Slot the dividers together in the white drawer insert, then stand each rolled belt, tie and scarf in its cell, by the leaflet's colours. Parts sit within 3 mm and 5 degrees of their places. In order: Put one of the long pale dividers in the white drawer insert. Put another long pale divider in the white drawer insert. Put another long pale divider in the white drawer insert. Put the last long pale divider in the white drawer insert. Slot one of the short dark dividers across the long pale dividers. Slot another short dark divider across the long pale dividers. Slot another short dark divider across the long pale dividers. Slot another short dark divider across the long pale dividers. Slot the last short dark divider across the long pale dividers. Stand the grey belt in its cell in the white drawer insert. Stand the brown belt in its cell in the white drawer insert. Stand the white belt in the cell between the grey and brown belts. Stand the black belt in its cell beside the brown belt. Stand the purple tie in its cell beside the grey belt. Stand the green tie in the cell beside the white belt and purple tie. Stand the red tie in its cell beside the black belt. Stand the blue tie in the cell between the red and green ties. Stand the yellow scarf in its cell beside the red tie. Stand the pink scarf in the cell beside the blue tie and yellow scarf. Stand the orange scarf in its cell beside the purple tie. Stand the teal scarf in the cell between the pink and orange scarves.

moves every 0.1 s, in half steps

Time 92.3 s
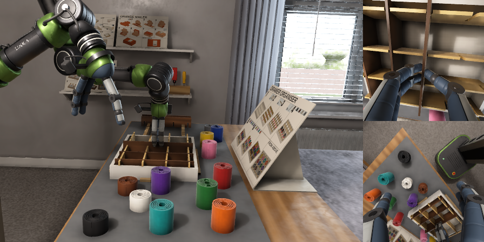C513 R451538435500600500418500558126t500425646i512574647m488574647e360522441 L482579512499600490501510600000t500508645i512492646m488492646e404513535

L497522501
L497516501
hold
hold
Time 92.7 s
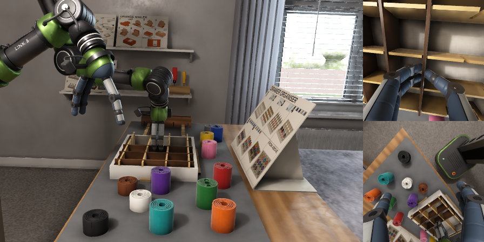C513 R451537435500600500418500558126t500425646i512574647m488574647e360522441 L482582512499600490501510600000t500508645i512492646m488492646e404513535

hold
Lt500490496i500509496m500509496
Lt500501500i500501500m500501500
Lt500501500i500499500m500499500
Lt500502500i500497500m500497500
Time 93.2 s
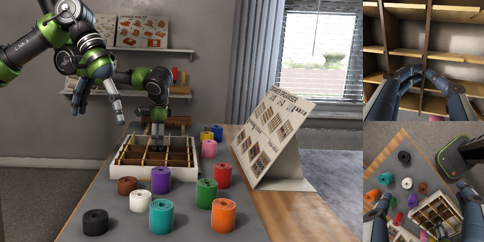C513 R451538435500600500418500558126t500425646i512574647m488574647e360522441 L482582512499600490501510600003t500510645i512490647m488490647e404513535

Lt500502500i500497500m500497500
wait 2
Lt500502500i500499500m500499500
L497490501t500502500m500499500
L497472501t500502500
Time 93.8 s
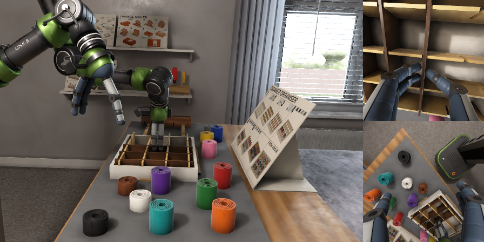C513 R451538435500600500418500558126t500425646i512574647m488574647e360522441 L482582512499600490501510600009t500513645i512487647m488488647e404513535

L498458516m500499500
L501450540t500501500
L501456570
L502466592
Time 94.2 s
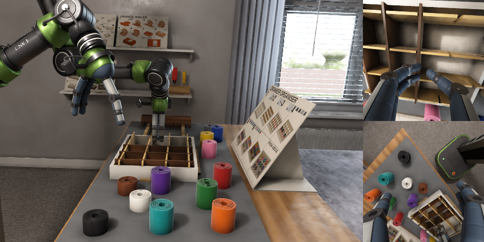C513 R451538435500600500418500558126t500425646i512574647m488574647e360522441 L482574518499600490501510600010t500514645i512487647m488487647e402514537

L500480608502500501500
L501488619503500499500
L500494627
L503496630503500499500
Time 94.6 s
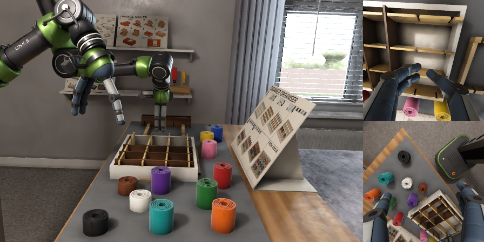C513 R451538435500600500418500558126t500425646i512574647m488574647e360522441 L483571538499600491501509600011t500514645i512487647m488487647e398517544

L502498634504498499500
L502498634
L502498634
L502498634503500499500
